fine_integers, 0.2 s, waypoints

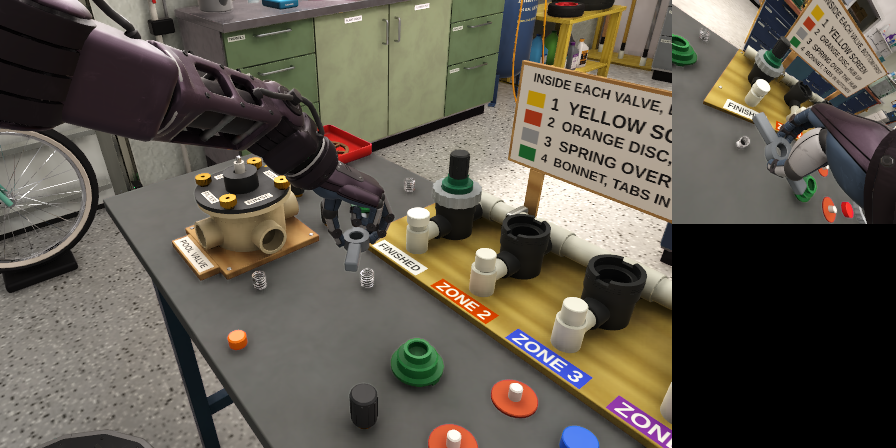R 420 -480 111, 0 -1 -100, 80 -60 0, 27, tips 12 19 104, 20 57 105, 6 59 105, -8 34 50, -18 33 44. Base. Camera -13 -812 471, 65 55 -53, 62 -78 -5
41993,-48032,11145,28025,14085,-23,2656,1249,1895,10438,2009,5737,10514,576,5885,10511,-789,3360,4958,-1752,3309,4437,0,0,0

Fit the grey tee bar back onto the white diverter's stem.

42542,-43158,13502,26769,16361,-9,1188,1381,3677,10007,1887,4883,10299,540,4999,10203,-794,3364,4877,-1747,3394,4329,21,10,3
